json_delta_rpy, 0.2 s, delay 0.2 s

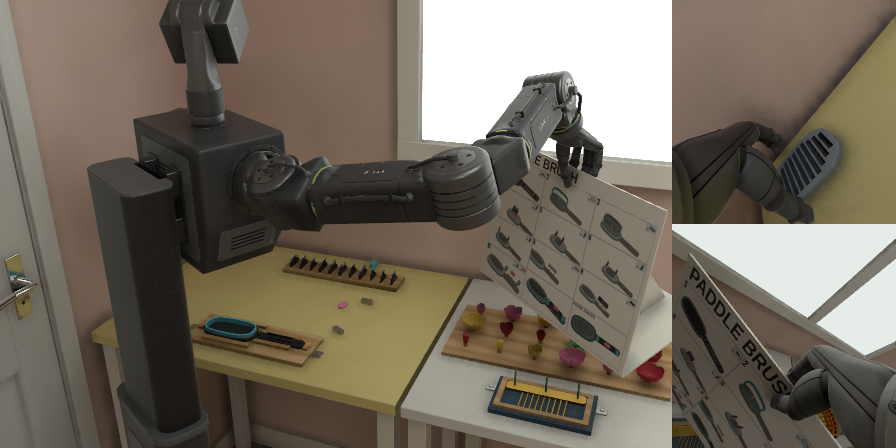R 558 -400 1283, 0 0 -100, 100 0 0, 0, tips 12 31 104, 16 42 105, 4 41 103, -11 38 102, -23 41 92. L 429 658 834, -10 17 -98, -87 -49 0, 74, tips 13 4 105, 20 -83 105, 6 -83 105, -8 -33 56, -18 -33 50. Base. Camera -508 -1165 1758, 53 75 -40, 80 -59 -4

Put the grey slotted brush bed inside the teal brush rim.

{"left": {"position": {"x": 0.6, "y": -0.4, "z": -7.3}}}
